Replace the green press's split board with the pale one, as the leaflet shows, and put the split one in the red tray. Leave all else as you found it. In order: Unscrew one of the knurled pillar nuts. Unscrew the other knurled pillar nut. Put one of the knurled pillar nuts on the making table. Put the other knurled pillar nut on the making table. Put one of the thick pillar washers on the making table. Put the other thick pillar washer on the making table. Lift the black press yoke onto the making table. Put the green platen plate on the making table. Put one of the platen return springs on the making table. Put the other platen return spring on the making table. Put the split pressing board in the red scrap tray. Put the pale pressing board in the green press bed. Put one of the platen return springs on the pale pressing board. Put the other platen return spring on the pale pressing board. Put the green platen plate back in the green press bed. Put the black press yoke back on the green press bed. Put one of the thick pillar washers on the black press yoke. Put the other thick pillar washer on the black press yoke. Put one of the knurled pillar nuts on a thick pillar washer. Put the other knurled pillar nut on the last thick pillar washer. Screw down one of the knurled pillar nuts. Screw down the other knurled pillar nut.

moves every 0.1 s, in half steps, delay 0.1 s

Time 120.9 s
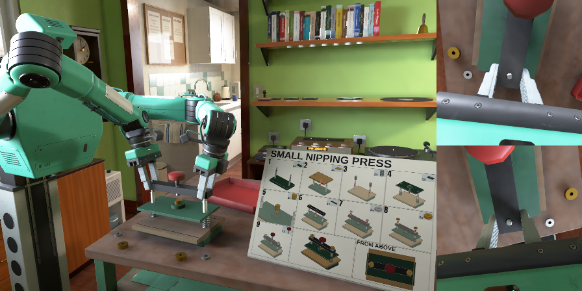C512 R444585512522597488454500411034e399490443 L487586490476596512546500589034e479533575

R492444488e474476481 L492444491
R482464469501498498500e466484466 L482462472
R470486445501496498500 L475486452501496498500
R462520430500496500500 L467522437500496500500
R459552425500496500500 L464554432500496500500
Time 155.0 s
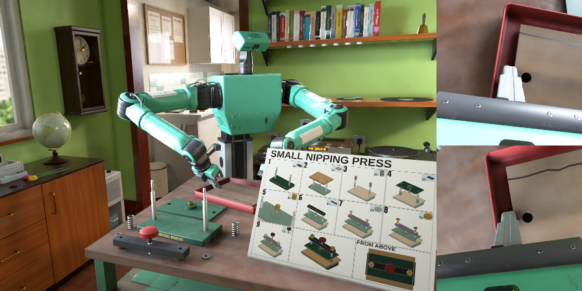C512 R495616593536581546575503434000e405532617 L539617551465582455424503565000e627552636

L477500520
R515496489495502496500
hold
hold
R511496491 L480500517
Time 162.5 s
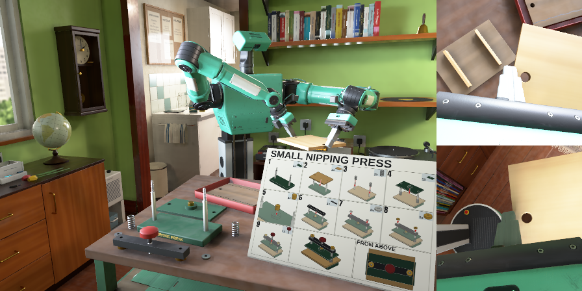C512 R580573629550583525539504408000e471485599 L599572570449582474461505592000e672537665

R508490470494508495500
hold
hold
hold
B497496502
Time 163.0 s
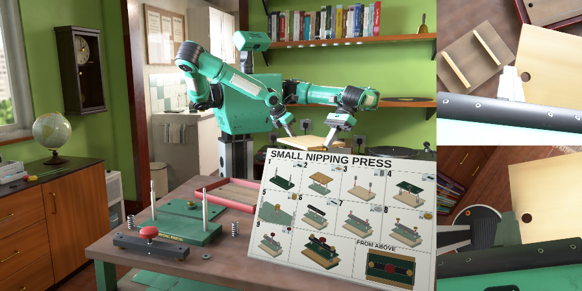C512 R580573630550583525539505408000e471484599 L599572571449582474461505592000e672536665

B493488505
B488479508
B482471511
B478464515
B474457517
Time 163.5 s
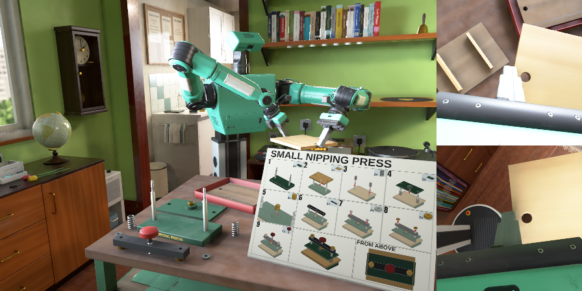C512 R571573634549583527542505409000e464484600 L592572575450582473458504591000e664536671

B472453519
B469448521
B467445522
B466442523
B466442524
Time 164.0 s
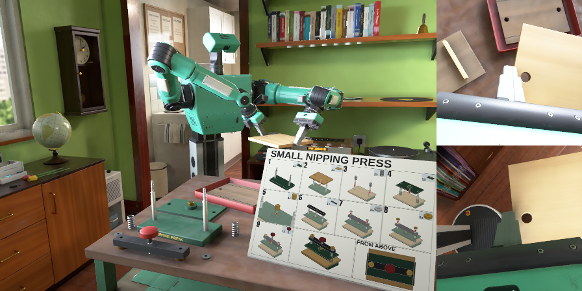C512 R543573645547583531549505413000e438484601 L569572588452582469451505587000e630537691

B466443523
B468446521
B470450520
B473455519
B477461516
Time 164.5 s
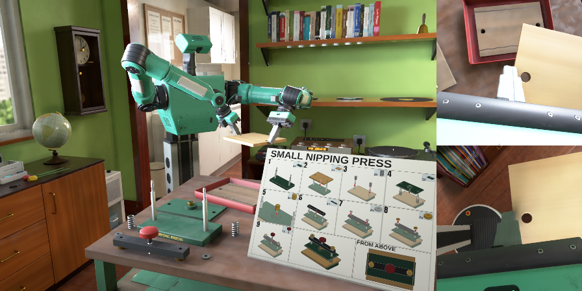C512 R518573652545582535556505417000e419484600 L548572597455582465444505583000e604537703

B480466513
B485475510
B489483507
B494491504
B499496501
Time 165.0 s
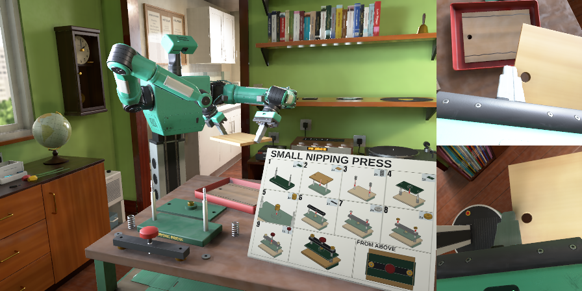C512 R504573654543582537559505419000e406485599 L536572601457582463441505581000e586537710

B502495502
B503490504
B505484506
B507479507
B508474509
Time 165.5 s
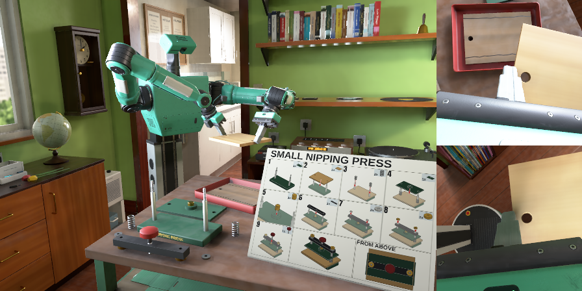C512 R502573652543583537560505420000e404484595 L535572599457582463440505580000e583537709

B509468512
B511463514
B512460515
B513455516
B515451518
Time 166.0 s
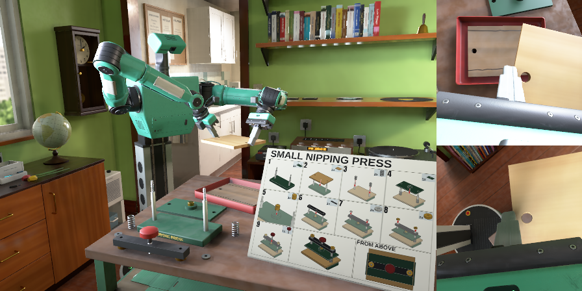C512 R493573640541583539564505423000e398484580 L528572588459582461436505577000e572537702

B517447519
B517444520
B518441522
B519437523
B520435523
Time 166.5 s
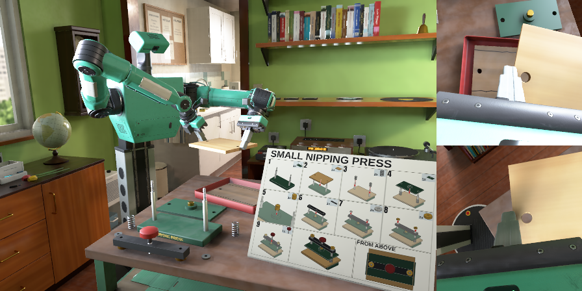C512 R478573617537583542571505429000e389484547 L518572570462582457429505571000e550537685

B520435524
B520433525
B521432525
B522431525
B522430525
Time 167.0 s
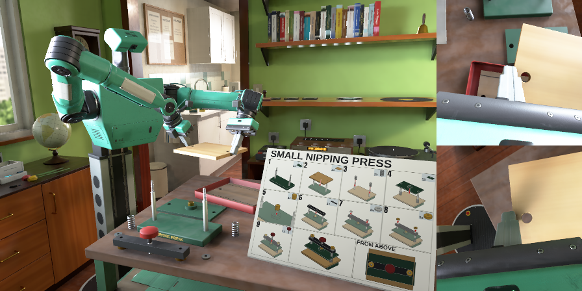C512 R466573594533583546576505436000e383484520 L509572550466582454424505564000e534537670

B521431525
B521432525
B521432525
B520434524
B520435524
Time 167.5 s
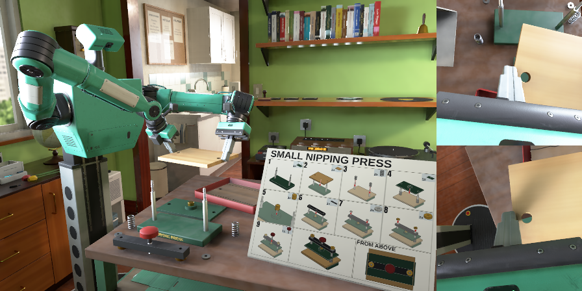C512 R454573567529582549582505443000e379484485 L502572527471582451418505557000e514537649

B519438523
B518440522
B517443521
B517446519
B516449518
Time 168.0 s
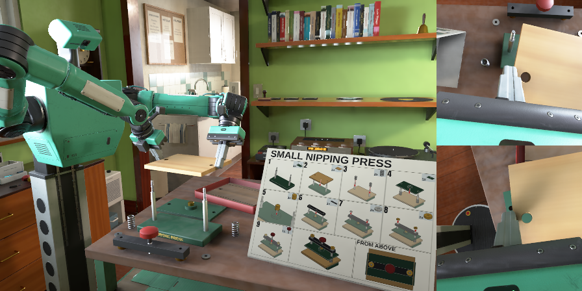C512 R446573542525582551587505451000e379484454 L497572507475582449413505549000e499537629

B514454517
B512458516
B511462514
B510467512
B509471510
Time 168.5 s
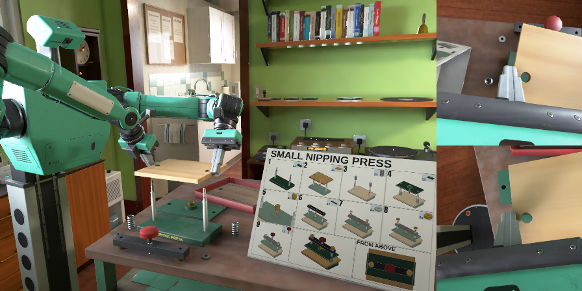C512 R442573524521582552590505456000e380484431 L495572492478582447410505544000e488537613

B507477508
B505482507
B503487505
B502493503
hold
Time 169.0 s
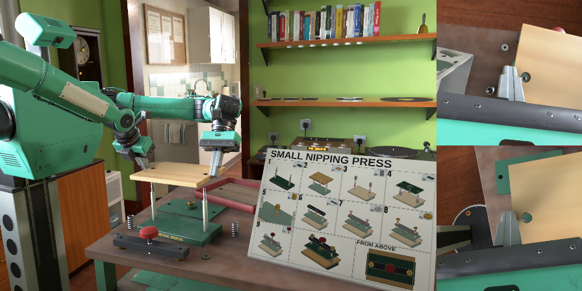C512 R440573516520582553591505458000e381484420 L494572485480582447409505542000e484537605

hold
hold
hold
hold
hold
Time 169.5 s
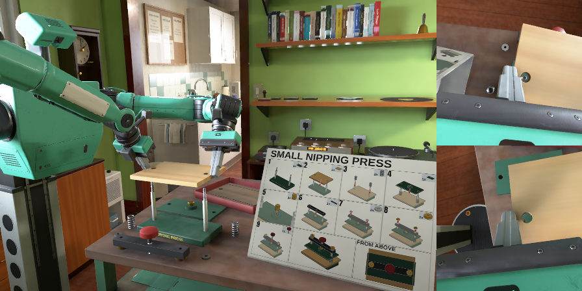C512 R440573516520582553591505459000e381484419 L494572485480582447409505541000e484537605

hold
R526494485496508489500 L467506508
R522498487 L465512507505508510500
R518504489 L465518507505510510500
R516508490498510490500 L465520507
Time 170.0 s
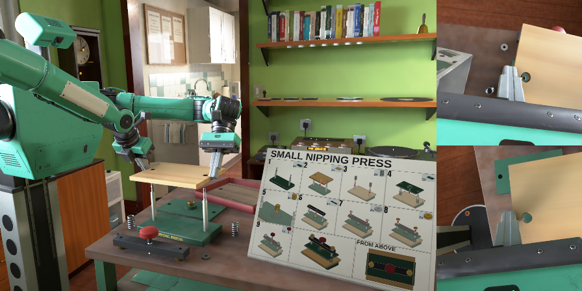C512 R439575517521583552591504458000e382483421 L493574485479582447410504543000e484538605

R515506492 L465518507
R516502490 L468512507505508507500
R518498489 L471508506
hold
hold
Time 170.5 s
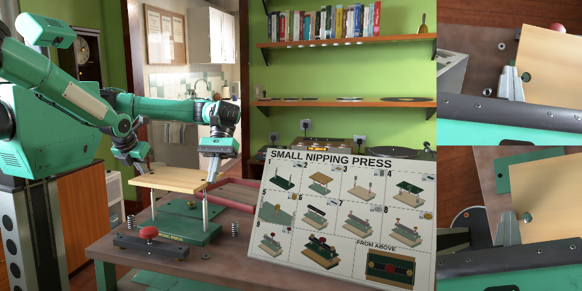C512 R439577517523582552590503456000e383481423 L492577485478582447410504544000e484539605

hold
R520496486 L475504507505504507500
R519502484498502493500 L477510509505502507500
R517514483 L479524509505502507500
R517526483497502492500 L478536507505502507500
R517532486 L478540507
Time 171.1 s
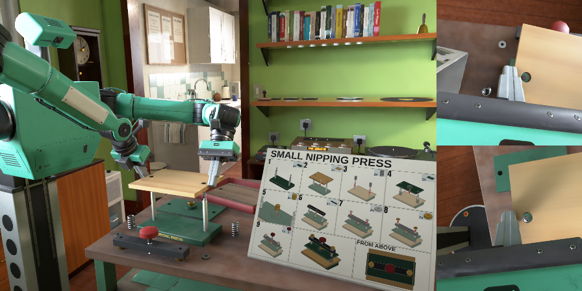C512 R438581517522582553591503458000e383484422 L492580486479582447409504542000e483540605

R520532489 L478540507
R519526490497506495500 L476534506
R518524489 L476532506
R517530486 L476538506
R517540486 L476548506
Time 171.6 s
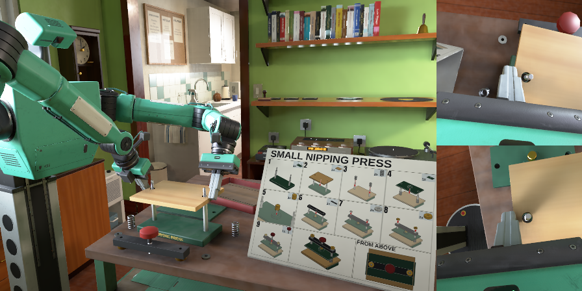C512 R438590517522582553591503458000e388486425 L493590486478582447409503542000e483545606

R519550487e538488551 L478560507
R520556489e547480575 L478568507
R518558489e552474595 L478570507
R519556487e547486583 L478566507
R520542486495504493500 L479550506
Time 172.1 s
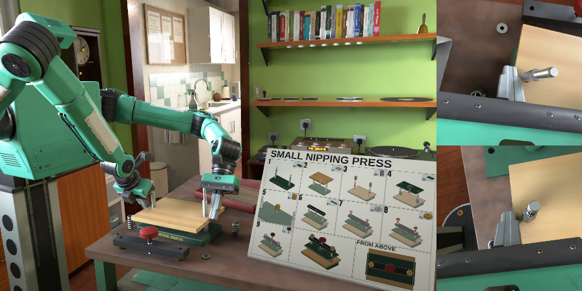C512 R438607517522582553591503458000e399485438 L493607486478582447409503542000e481552605

R517526486e518512519 L476536506
R517510486 L476522506
hold
hold
R519498487 L478504507
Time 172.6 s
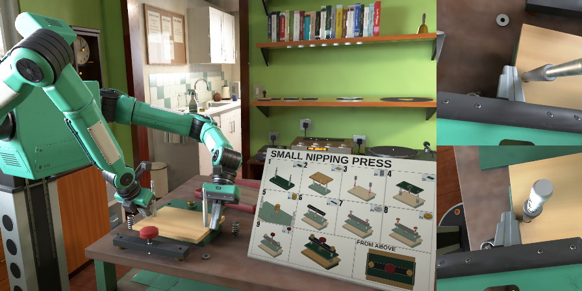C512 R438613516522582553591503458000e404489443 L493612486478582447409503542000e480556605

R519500487 L478506504
L478506504505504507500
hold
hold
hold
R515498489e500500503 L480504504
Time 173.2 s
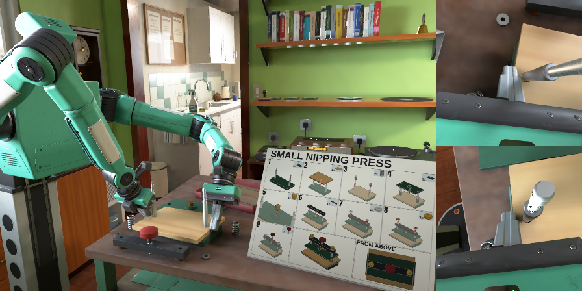C512 R438613516522582553591502458000e404488444 L493613486478582447409503542000e480556604

R511498491e500498503 L486504504
R501498496e502496507 L493500502
R494498500e503494508 L501500498
R490492502e499490507 L505494497
R485482503 L508484497
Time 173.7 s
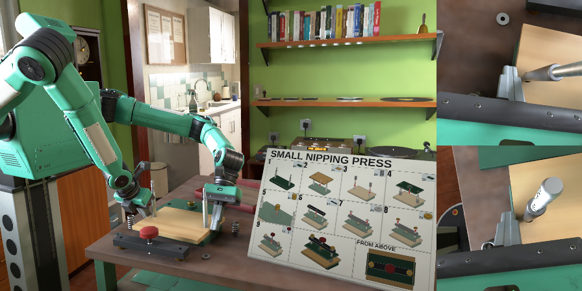C512 R438613517524582552590500457000e404487445 L494613486476582449410500543000e480556602

R486460501 L506464500
R489440498500500500513 L507448504500500500513
R476426488500502500500 L518446513500502500500
R464424477500504500535 L530454523501502498519
R452446467 L543466532501502498500
